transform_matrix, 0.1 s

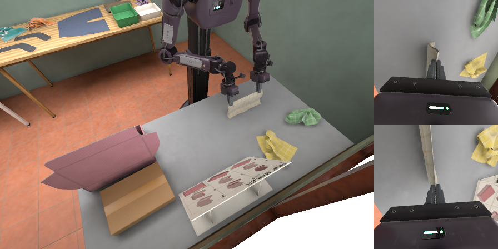R 424 -82 106, 36 0 -93, 93 1 36, 2. L 424 131 106, 36 0 -93, 93 1 36, 2. Base. Camera 924 -589 885, -52 22 -83, 45 89 -4
right matrix: -0.010 0.931 0.365 0.424 1.000 0.009 0.004 -0.082 0.000 0.365 -0.931 0.106; gripper: 0.002
left matrix: -0.005 0.932 0.362 0.424 1.000 0.006 0.000 0.131 -0.002 0.362 -0.932 0.106; gripper: 0.002
base: 0.000 0.000 0.000

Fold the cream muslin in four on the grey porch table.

right matrix: -0.010 0.912 0.409 0.407 1.000 0.010 0.002 -0.083 -0.002 0.409 -0.912 0.096; gripper: 0.005
left matrix: -0.005 0.913 0.407 0.407 1.000 0.006 -0.002 0.131 -0.004 0.407 -0.913 0.096; gripper: 0.000
